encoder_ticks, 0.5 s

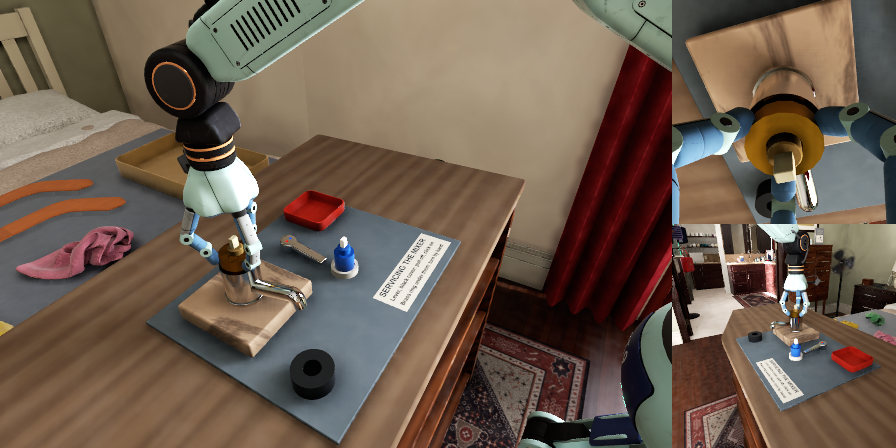R joints -18 44 68 -3 60 153, 579 188 117, 0 0 -100, -69 -72 0, 44, tips 0 -30 145, 26 16 146, -26 15 146. Torso joints 264. Base. Camera 198 482 487, 46 -67 -58, -84 -54 -4
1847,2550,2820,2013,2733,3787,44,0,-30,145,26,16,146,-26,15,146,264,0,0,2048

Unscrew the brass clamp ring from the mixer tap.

1847,2548,2826,2013,2725,3326,30,0,-6,135,-4,-3,129,4,-1,130,264,0,0,2048
